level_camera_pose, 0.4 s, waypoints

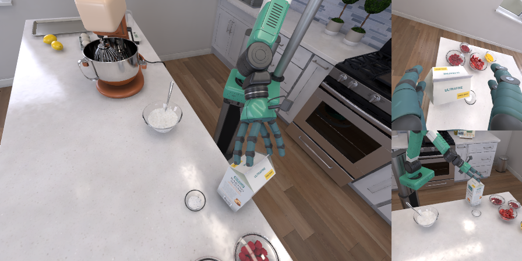R 210 386 245, 14 63 -76, -83 -34 -43, 126, tips 18 -74 147, 18 74 147, -18 74 147, -18 -74 146. Camera 652, 7 77 63, 100 -9 0
R552597311514563424417466457126t500500500i500500500m500500500r500500500

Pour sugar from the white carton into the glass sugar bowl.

R554599312514563424417466457126r500501500
